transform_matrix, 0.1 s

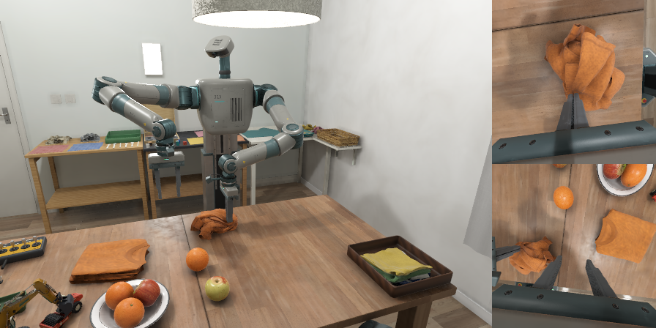R 592 -354 223, 0 0 -100, 2 -100 0, 60. L 549 -103 53, 0 0 -100, -100 -5 0, 2. Base. Camera 1723 -375 712, -91 27 -32, 28 96 0
right matrix: 1.000 0.017 -0.001 0.592 0.017 -1.000 0.001 -0.354 -0.001 -0.001 -1.000 0.223; gripper: 0.060
left matrix: 0.046 -0.999 -0.003 0.549 -0.999 -0.046 0.003 -0.103 -0.003 0.003 -1.000 0.053; gripper: 0.002
base: 0.000 0.000 0.000

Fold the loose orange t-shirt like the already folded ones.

right matrix: 0.998 0.057 0.011 0.592 0.057 -0.998 0.000 -0.354 0.011 0.001 -1.000 0.223
left matrix: 0.045 -0.999 -0.003 0.549 -0.999 -0.045 0.003 -0.103 -0.003 0.002 -1.000 0.061; gripper: 0.000
